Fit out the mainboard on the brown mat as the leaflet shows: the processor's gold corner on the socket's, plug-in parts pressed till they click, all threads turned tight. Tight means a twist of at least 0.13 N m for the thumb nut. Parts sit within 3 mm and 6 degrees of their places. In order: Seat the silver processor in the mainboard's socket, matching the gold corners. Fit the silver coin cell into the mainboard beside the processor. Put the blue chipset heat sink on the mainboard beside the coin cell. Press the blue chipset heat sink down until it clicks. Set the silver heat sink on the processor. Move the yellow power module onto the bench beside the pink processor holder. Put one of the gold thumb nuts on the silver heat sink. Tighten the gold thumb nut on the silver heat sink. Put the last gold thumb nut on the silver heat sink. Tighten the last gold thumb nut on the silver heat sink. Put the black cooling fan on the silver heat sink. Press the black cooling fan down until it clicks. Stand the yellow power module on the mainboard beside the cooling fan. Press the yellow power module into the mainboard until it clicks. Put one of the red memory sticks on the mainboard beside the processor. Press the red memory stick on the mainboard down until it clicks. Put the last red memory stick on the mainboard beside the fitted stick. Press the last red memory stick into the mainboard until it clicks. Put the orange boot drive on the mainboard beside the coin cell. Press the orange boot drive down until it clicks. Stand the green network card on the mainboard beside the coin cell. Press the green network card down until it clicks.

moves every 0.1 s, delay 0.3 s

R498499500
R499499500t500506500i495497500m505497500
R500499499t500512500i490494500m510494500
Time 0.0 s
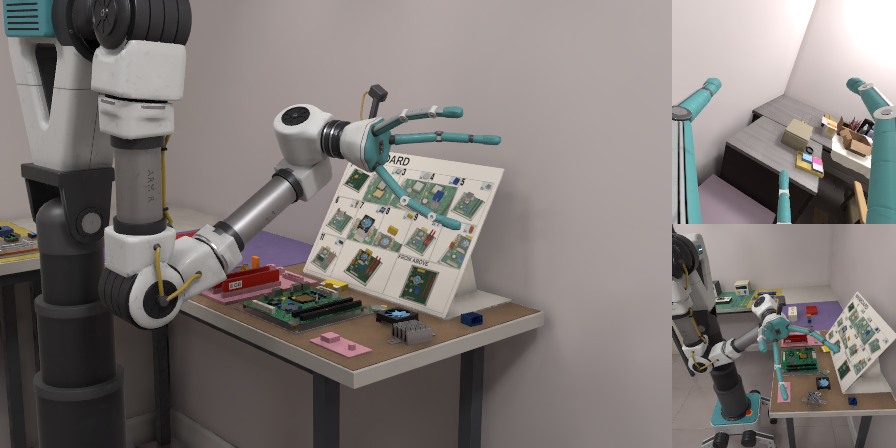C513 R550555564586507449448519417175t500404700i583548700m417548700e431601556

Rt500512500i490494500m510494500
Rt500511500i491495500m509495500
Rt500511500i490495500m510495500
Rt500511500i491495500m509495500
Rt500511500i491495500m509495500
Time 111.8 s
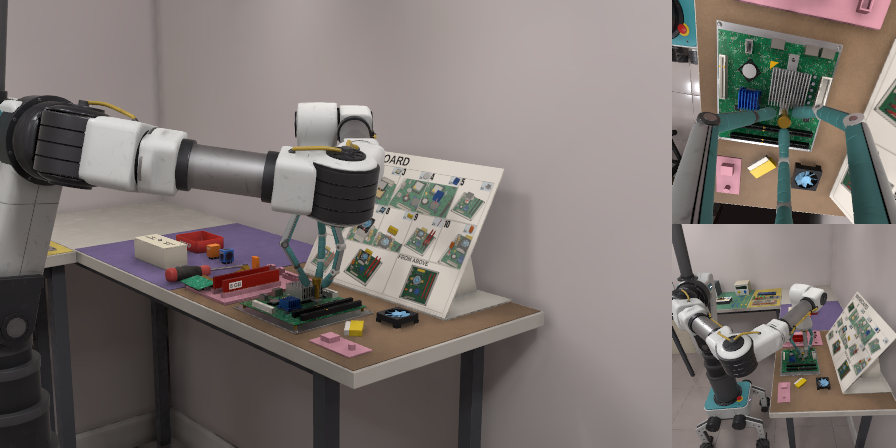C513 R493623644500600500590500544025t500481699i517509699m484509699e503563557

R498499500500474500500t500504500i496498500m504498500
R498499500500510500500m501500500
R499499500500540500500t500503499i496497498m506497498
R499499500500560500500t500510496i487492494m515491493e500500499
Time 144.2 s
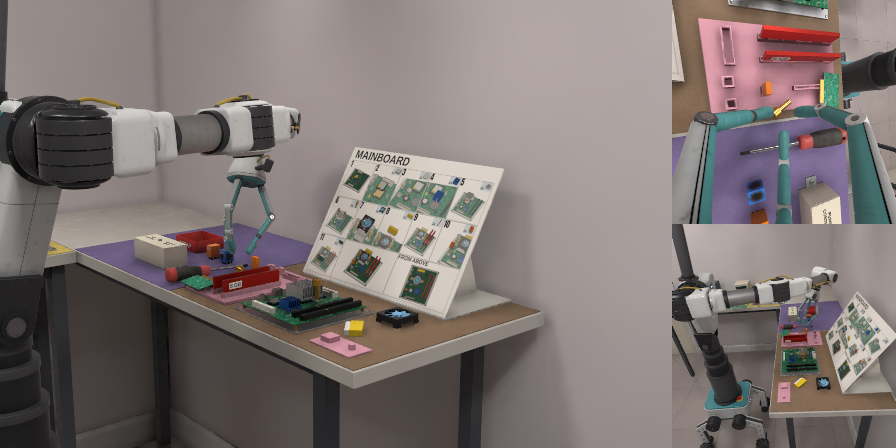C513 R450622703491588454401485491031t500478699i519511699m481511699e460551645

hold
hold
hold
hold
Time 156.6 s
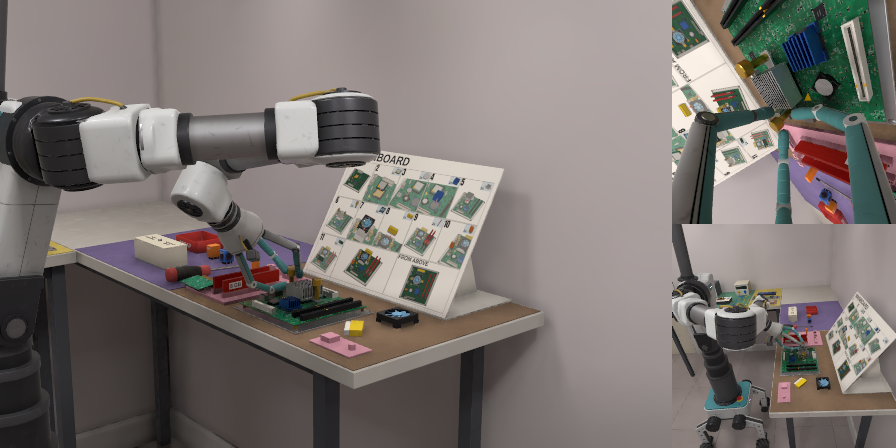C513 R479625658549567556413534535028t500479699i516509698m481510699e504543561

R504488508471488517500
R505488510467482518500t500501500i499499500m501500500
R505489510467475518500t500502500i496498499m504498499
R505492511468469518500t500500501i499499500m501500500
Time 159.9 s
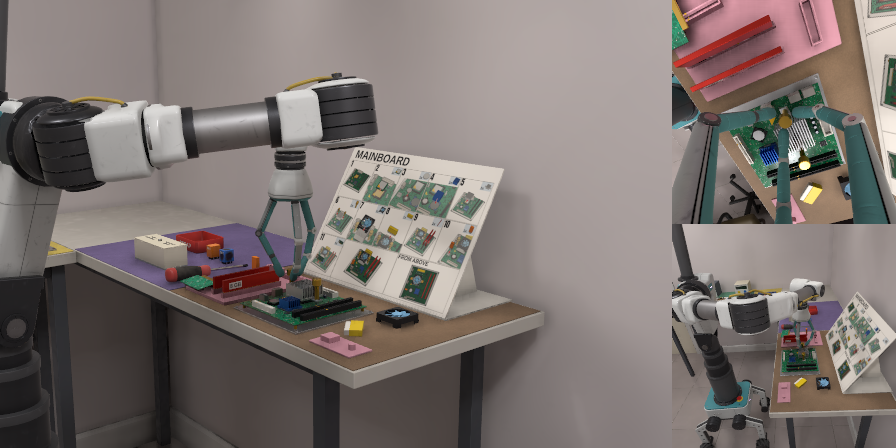C513 R480623659500600500599500489026t500481699i517509700m483509700e503539574

R499499501500428500500t500503500i496498500m503499500
R498498501500428500500t500505500i494497500m505498500
R498498500500432500500t500505500m505498500
R498499500500451500500t500505500i496498500m505497500
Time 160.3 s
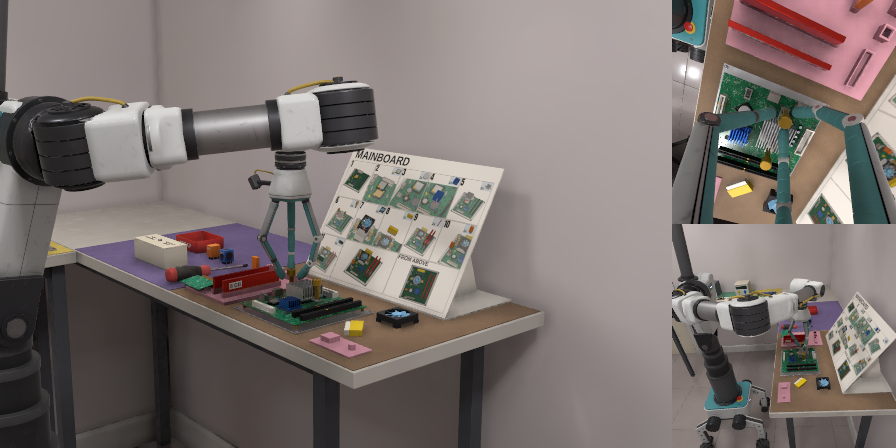C513 R481623659500600500579500561026t500481699i517509700m483509700e503540574

R498499499500476500500t500503499i494496498m505497498
R498499500500511500500t500510496i485491493m514492494
R499499500500540500500t500516493i477486489m523488489e500498498
R499499500500560500500t500517493i476485488m525487488
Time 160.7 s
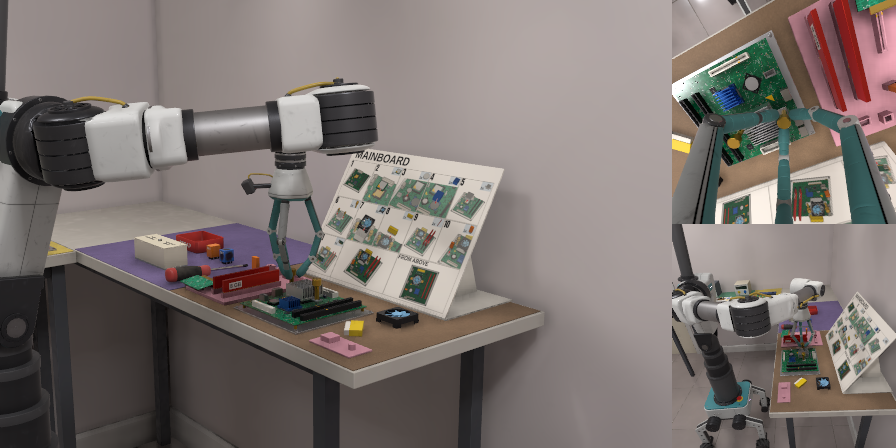C513 R481623659500600500519500598016t500486700i512507700m487507700e503540574

R499498500500570500500t500513495i480489491m520488491
R498498500500574500500t500510497i482492493m515490494e500496497
R499498500500576500500
R498498500500576500500i482493493
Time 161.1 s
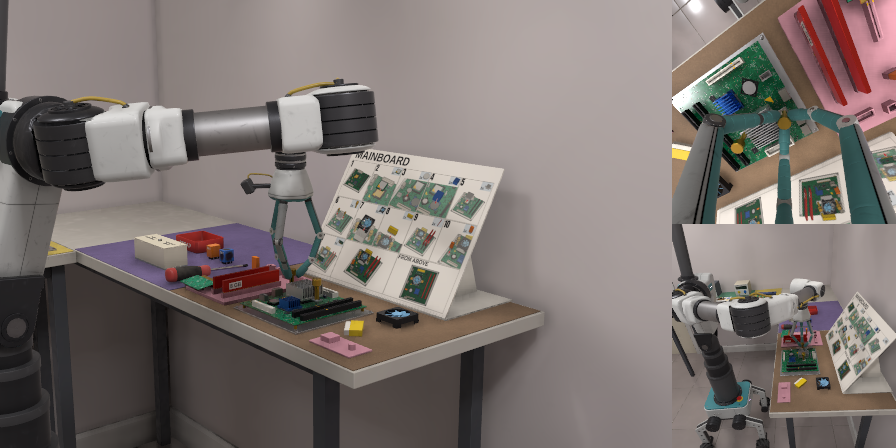C513 R481623659500600500544500590012t500488698i511505699m489507699e503540574

R499498499500577500500m515489493
R499498499500577500500e500497498
R499498499500577500500
R498498499499576500500t500512495i479492491m517488492
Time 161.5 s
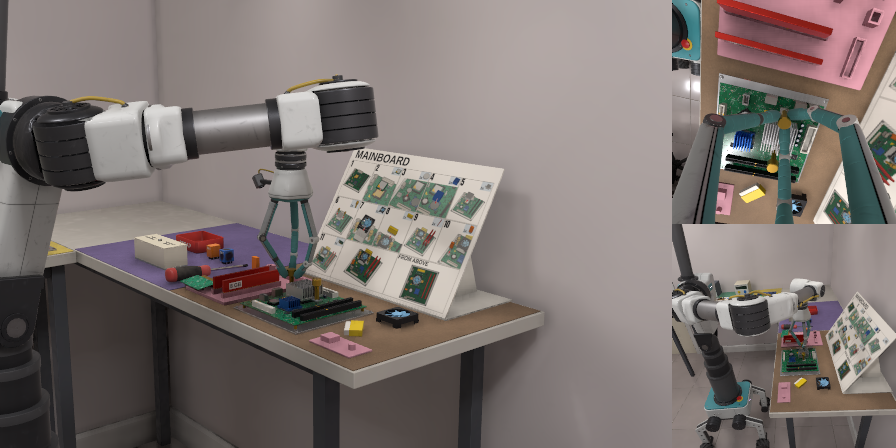C513 R480623659499600500595500530013t500488698i511505699m489507699e503539574

R498498499499576500500t500515494i476491490m519487491e499495501
R498498499500576500500t500516494i474490489m521486490
R498498499500577500500
R498498499500577500500e499494500
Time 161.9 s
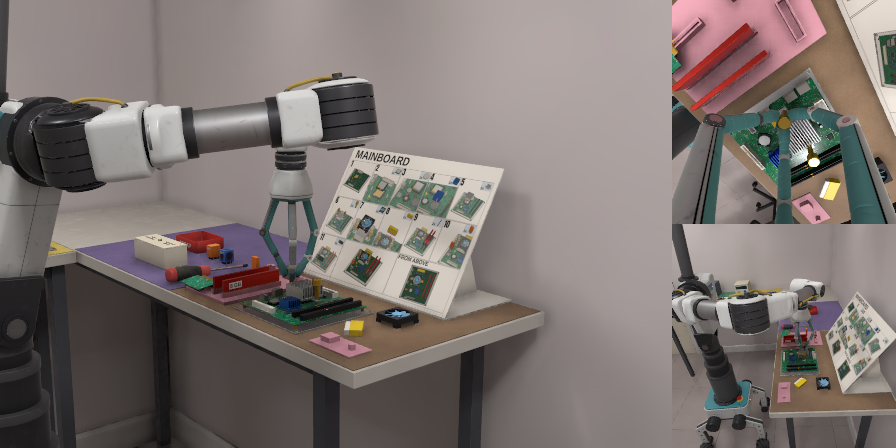C513 R481623659500600501587501450013t500488699i511505699m489507699e503538573

R498498499500577500500m521486490
R498498499499576500500
R497498499500576500500
R497498500500576500500
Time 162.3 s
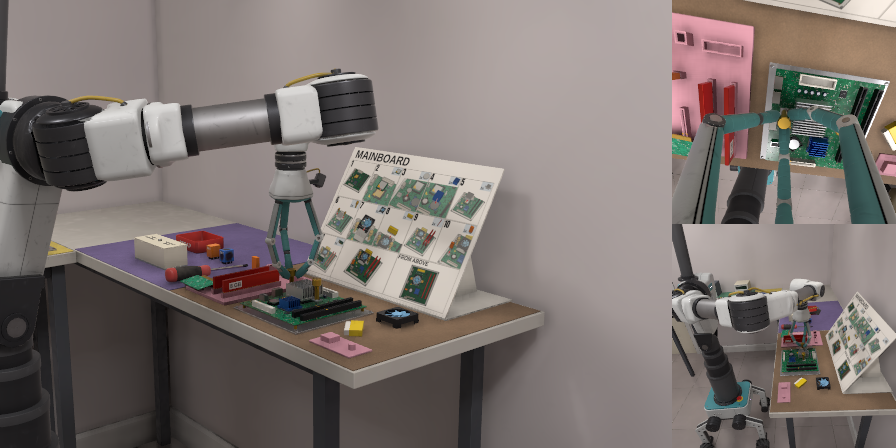C513 R481623659500600501522501402012t500488698i511505699m489507699e502536573

R497498500500577500500e499494501
R497498500500577500500
R498498500500577500500
R498498500500576500500
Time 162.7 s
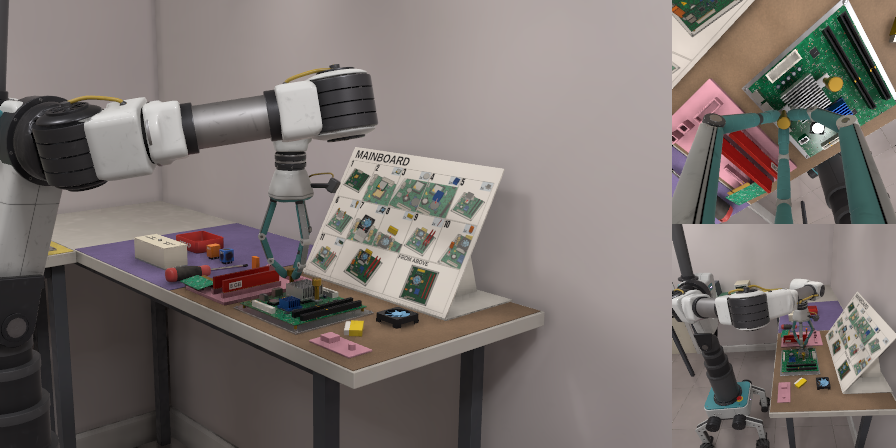C513 R481623659500600500443500418012t500488698i511505699m489506699e502535574

R498498500500576500500i474491489e499494500
R498498500500576500500
R498498500500576500500
R498498500500577500500
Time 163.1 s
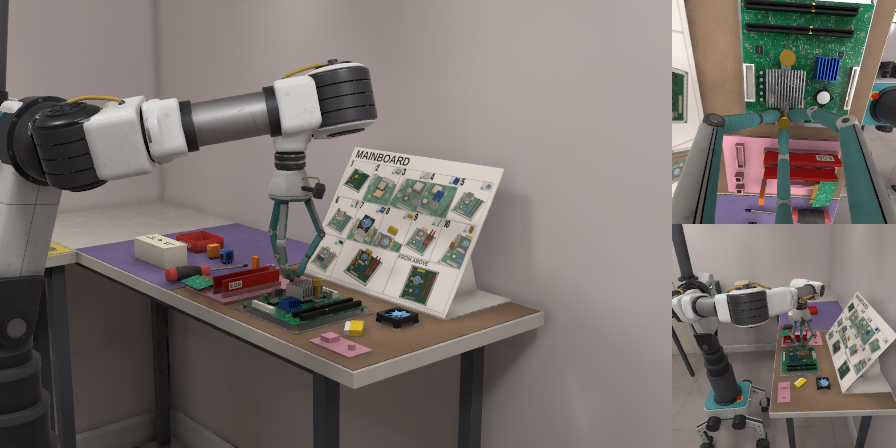C513 R481623659500600500401500487012t500488698i510506699m488506699e502533574

R498498500500573500500e499495500
R498498501500554500500i476490489m524487489
hold
R499498500
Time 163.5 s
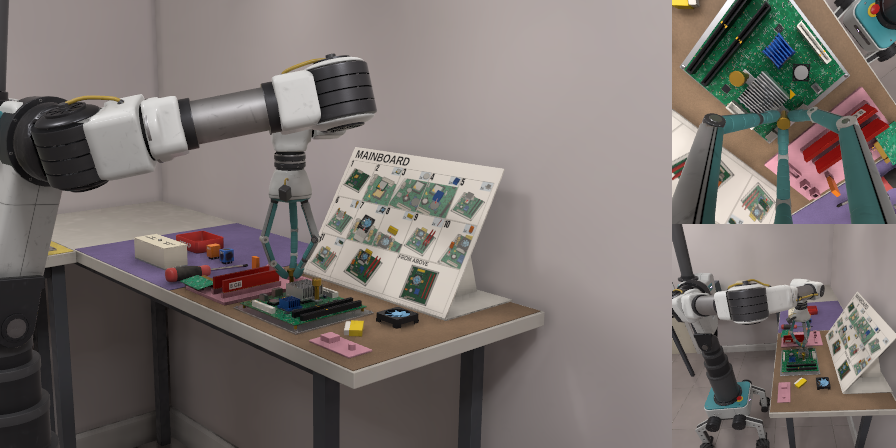C513 R481623659500600500423500564012t500488698i510506699m488506699e501531575

R499498500500505500500
hold
hold
hold
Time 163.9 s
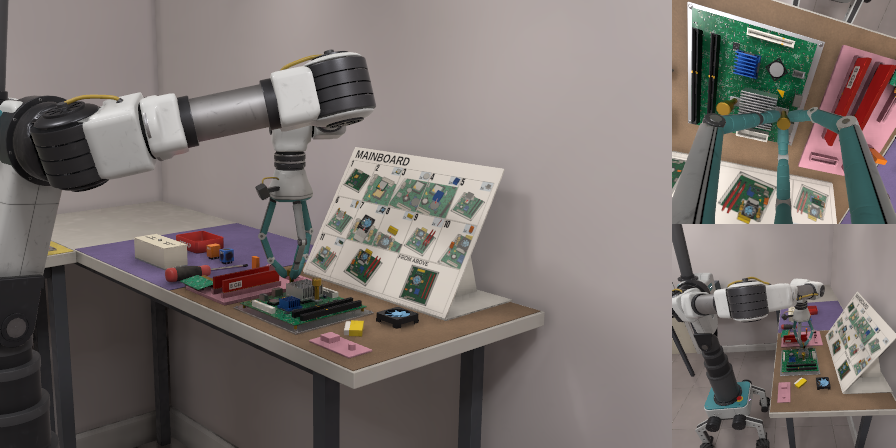C513 R480623659500600500459500591012t500488698i509507699m488506699e501530575

Rt500512496i482491492m519491492
Rt500504499i494497498m506497498
Rt500499500i500501500m499500500
Rt500499500i501501500m499500500
Rt500498500i501501500m499501500
Rt500498500i501501500m498501500
Rt500497500i502502500m498501500
Rt500499500
